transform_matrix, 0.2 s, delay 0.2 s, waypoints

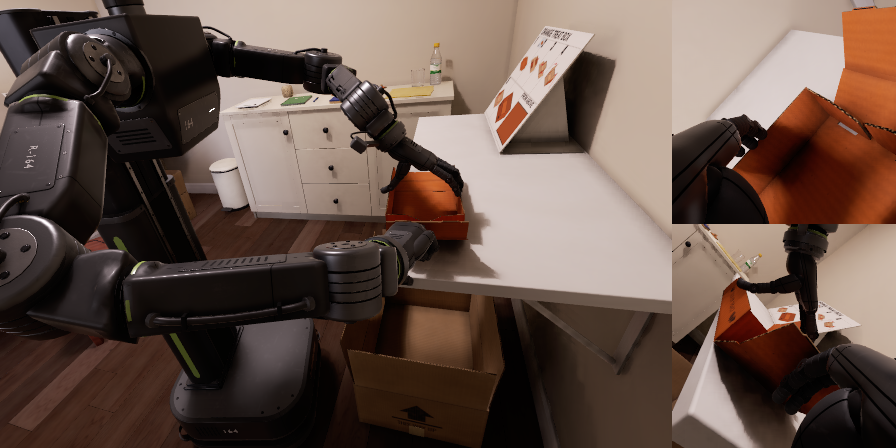R 520 -292 847, 36 36 -86, 36 80 48, 42, tips 13 12 105, 20 66 105, 5 66 106, -8 34 56, -18 33 50. L 560 -113 865, 4 -1 -100, -95 32 -4, 81, tips 13 31 88, 18 -110 89, 4 -111 91, -11 -111 87, -26 -105 70. Base. Camera 461 -683 1169, -11 85 -52, 99 5 -13
right matrix: -0.861 0.362 0.357 0.520 0.484 0.797 0.361 -0.292 -0.154 0.483 -0.862 0.847; gripper: 0.042; thumb: 0.013 0.012 0.105; index: 0.020 0.066 0.105; middle: 0.005 0.066 0.106; ring: -0.008 0.034 0.056; little: -0.018 0.033 0.050
left matrix: -0.322 -0.946 0.036 0.560 -0.947 0.322 -0.014 -0.113 0.002 -0.039 -0.999 0.865; gripper: 0.081; thumb: 0.013 0.031 0.088; index: 0.018 -0.110 0.089; middle: 0.004 -0.111 0.091; ring: -0.011 -0.111 0.087; little: -0.026 -0.105 0.070
base: 0.000 0.000 0.000

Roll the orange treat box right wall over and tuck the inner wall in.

right matrix: -0.918 0.202 0.341 0.541 0.374 0.729 0.573 -0.208 -0.133 0.654 -0.745 0.880; thumb: 0.013 0.011 0.105; ring: -0.008 0.034 0.055; little: -0.017 0.033 0.049
left matrix: -0.310 -0.951 0.008 0.560 -0.951 0.310 -0.006 -0.112 0.003 -0.009 -1.000 0.858; thumb: 0.014 0.030 0.089; index: 0.018 -0.109 0.090; middle: 0.004 -0.099 0.097
